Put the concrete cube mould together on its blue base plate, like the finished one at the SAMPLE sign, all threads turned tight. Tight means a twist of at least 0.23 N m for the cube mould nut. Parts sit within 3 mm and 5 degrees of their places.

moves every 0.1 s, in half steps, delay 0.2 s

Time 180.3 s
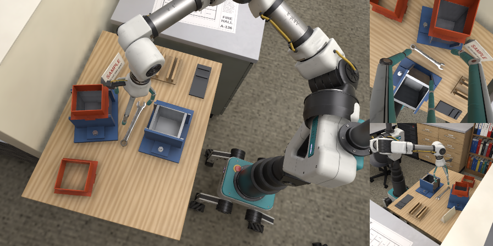C568 R470705345476597500521505598145t500420704i568539704m432539704e554618402

hold
hold
R501496498497510503500t500507501i496497500m504497500
R503496499494522506500t500513500i491495500m509495500
R503500497491534512500t500512500i490494500m509495500
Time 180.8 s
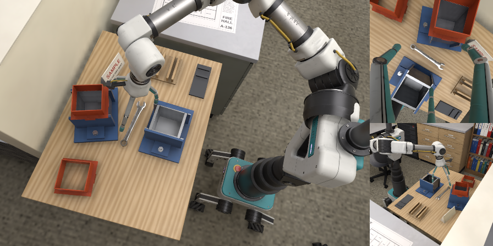C568 R470705345476597500521505598175t500403699i583548700m417548700e554618402

R503506497489540513500t500510499i491495499m509495499
R503512497488542515500t500511500i491495500m509495500
R503514497486542514500t500512500i490494500m509495500
R505516498484542514500t500512500i489494500m510494500
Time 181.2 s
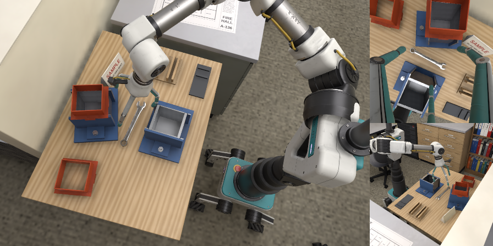C568 R470705345471596500536511593153t500418700i571541700m428542700e556617404

R505516498484542515500t500512500i490494500m510495500
R503516497482542515500t500512500i490494500m510495500e509498510
R504514495483542513500t500512500i490494500m510494500e508496507
R504514495481542510500t500512500i490494500m510494500e506498506
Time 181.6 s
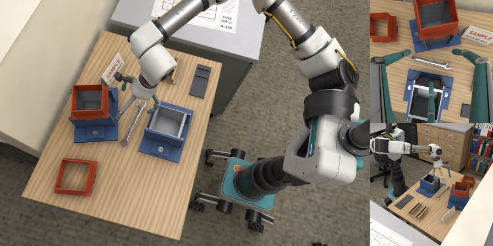C568 R470708345463593500556522579123t500434699i559534700m440535700e558616406

R503516497480542510500t500512500i490494500m510494500e504502506
R501516498478542507500t500512500i490494500m510494500
R501514498480542503500t500512490i490494497m510494500
R501514498480542497500t500512479i489494487m510494492
